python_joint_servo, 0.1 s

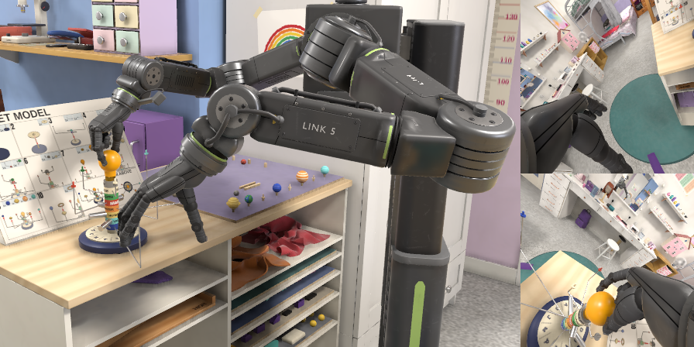R joints 62 25 -67 94 57 -65 14, 549 7 195, 0 0 -100, 66 75 0, 18, tips -6 17 104, 30 58 105, 5 38 59, -8 35 52, -18 34 48. L joints 115 134 -113 134 66 -62 14, 287 471 216, 0 0 -100, -99 -17 0, 81, tips 13 10 103, 18 -89 104, 3 -90 105, -11 -90 102, -24 -88 86. Torso joints 809. Base. Camera 58 1223 525, 13 -95 -27, -99 -14 2
right.servo_j([1.087, 0.437, -1.161, 1.646, 0.988, -1.141, 0.247])
right.gripper.move(0.018)
right.move_thumb(-0.006, 0.017, 0.104)
right.move_index(0.030, 0.058, 0.105)
right.move_middle(0.005, 0.038, 0.059)
right.move_ring(-0.008, 0.035, 0.052)
right.move_little(-0.018, 0.034, 0.048)
left.servo_j([2.000, 2.346, -1.967, 2.345, 1.157, -1.085, 0.236])
left.gripper.move(0.081)
left.move_thumb(0.013, 0.010, 0.103)
left.move_index(0.018, -0.089, 0.104)
left.move_middle(0.003, -0.090, 0.105)
left.move_ring(-0.011, -0.090, 0.102)
left.move_little(-0.024, -0.088, 0.086)
torso.move(0.809)
base.move(0.000, 0.000, 0.000)

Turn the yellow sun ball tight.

right.servo_j([1.086, 0.438, -1.161, 1.647, 0.988, -1.142, 0.247])
right.gripper.move(0.004)
right.move_thumb(0.002, 0.023, 0.105)
right.move_index(0.024, 0.050, 0.103)
right.move_ring(-0.008, 0.035, 0.051)
right.move_little(-0.018, 0.034, 0.047)
left.servo_j([2.000, 2.347, -1.967, 2.346, 1.157, -1.086, 0.236])
